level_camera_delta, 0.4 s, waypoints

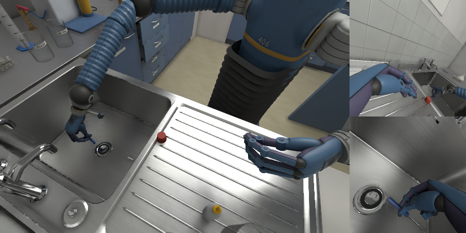R -390 694 377, 6 100 8, -64 10 -76, 3, tips 15 32 144, 23 50 142, 7 51 142, -9 35 59. L 193 312 174, -73 42 54, 59 0 80, 0, tips 15 -36 144, 23 -46 142, 6 -45 142, -10 -51 137. Camera 748, 4 80 59, 100 -5 0

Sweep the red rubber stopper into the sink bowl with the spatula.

R522489489500500500497t501506500i500499499m500496498r500500500 L500500500500499500500t500497499i499502499m500501499r500500500
